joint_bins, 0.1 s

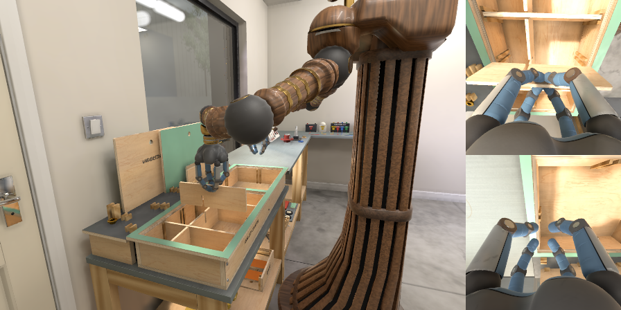R joints 78 73 -101 128 70 -91 6, 503 -354 120, 0 0 -100, 71 70 0, 35, tips 0 -28 178, 28 0 178, 0 28 179, -28 0 179. L joints 73 73 -104 129 68 -90 103, 504 312 109, 1 0 -100, -69 -72 -1, 8, tips 0 14 176, 11 3 174, -2 -14 176, -13 -3 176. Torso joints 398. Base. Camera 70 1174 452, 36 -91 -22, -93 -36 -3

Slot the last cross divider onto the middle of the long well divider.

128 128 128 128 128 128 128 46 128 128 128 128 128 128 128 128 128 128 128 128 129 126 125 127 125 130 128 0 128 128 128 128 128 128 128 128 128 128 129 128 128 128 128 128
